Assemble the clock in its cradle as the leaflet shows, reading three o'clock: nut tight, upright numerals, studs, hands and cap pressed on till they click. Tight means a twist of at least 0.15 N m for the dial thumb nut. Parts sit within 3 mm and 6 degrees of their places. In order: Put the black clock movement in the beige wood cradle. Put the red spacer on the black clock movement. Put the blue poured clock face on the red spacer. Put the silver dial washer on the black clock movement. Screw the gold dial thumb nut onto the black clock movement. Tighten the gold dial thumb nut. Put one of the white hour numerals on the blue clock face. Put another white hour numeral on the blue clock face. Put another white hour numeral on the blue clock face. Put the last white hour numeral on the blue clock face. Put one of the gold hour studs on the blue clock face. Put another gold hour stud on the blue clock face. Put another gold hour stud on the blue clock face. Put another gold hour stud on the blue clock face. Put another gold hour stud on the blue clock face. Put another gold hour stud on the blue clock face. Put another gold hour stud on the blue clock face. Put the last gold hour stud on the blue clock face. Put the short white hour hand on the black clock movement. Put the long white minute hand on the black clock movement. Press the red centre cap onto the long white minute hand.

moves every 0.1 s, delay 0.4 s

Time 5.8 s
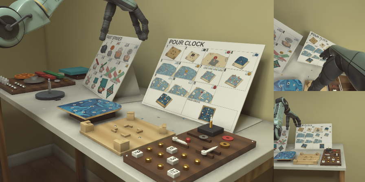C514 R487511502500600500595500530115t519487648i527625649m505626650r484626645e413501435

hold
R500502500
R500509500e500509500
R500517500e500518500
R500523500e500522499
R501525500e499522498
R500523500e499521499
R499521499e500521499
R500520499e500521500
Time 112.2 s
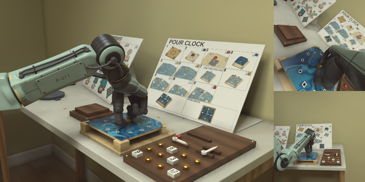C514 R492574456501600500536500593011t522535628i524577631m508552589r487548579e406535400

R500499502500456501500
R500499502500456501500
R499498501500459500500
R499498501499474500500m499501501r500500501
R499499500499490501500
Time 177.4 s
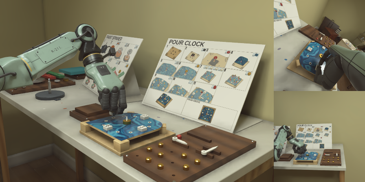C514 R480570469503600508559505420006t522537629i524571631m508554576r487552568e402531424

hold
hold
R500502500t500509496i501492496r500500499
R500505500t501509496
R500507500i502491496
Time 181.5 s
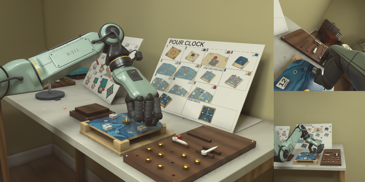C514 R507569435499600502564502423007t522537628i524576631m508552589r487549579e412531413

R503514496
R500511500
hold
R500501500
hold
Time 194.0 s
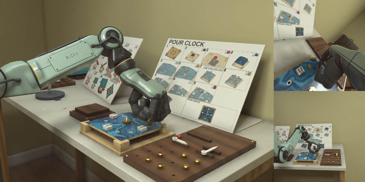C514 R508571450498600501591502458001t522541629i526568631m508554576r486551568e409532413

R500500500
hold
Rt502510496i501491496
R500501500t502513494i501488494
R500502500i501488493
R500503500t502514493i502487493
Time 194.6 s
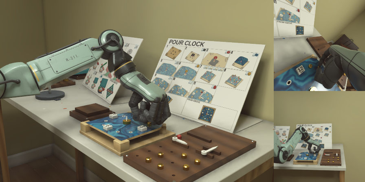C514 R508573450498600501591502458001t522541629i526568631m508554576r486551568e409532413

R500505500
R500507500
R500510500
R500511500
R500512500
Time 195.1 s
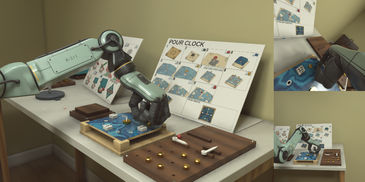C514 R508573450499600501591502458000t523541629i525568631m508554576r486551568e409532413

hold
R500510500
R500507500
R500503500
R500501500
R500499500
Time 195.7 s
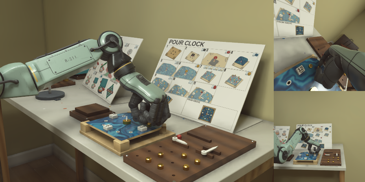C514 R509573450499600502591501458001t523541628i525568631m508554576r486551568e409532413

hold
hold
Rt501511495i502490495
Rt500504498i500496498
Rt500499500i499500500
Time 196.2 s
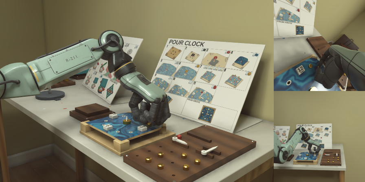C514 R508573450498600501591502458000t523541629i525568631m508554576r486551568e409532413

Ri500501500
Rt500499500i500502500
Rt500498500
Rt500496500i499506500m500499506r500498505
Ri499506499m500498509r501497508
Rt500498499m500499510r501497508
Rm500500507r500499506
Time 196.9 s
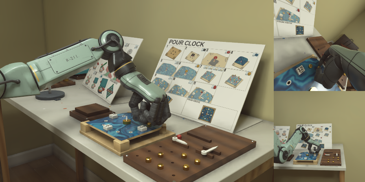C514 R509573450498600501591502458002t523540629i524570631m508554576r486551568e409532413

R500499500m500501504r500500504
R499494499m500501503
R499489496
R499492484t500501500r500500501
R499498472
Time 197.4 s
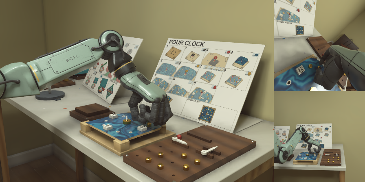C514 R509573450498600501591502458008t523537628i524576631m508552588r486548578e409532413

R499503460
R498504452
R498504448499500499500
R497505448
R498505449499500499500
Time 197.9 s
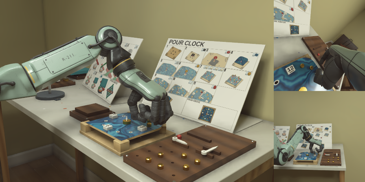C514 R508570439498600501591502458007t523538628i524576631m508553590r487548580e406534407

R498506453
R498507464
R499508476
R499510488
R500512497
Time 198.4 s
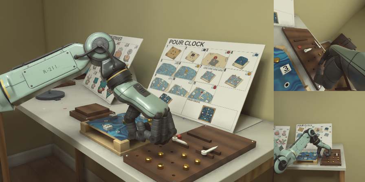C514 R507573411499600501591501459007t523538628i524576631m508553590r487548580e398538397

R500508500
hold
hold
Ri500498500
Rt500503500i501495500
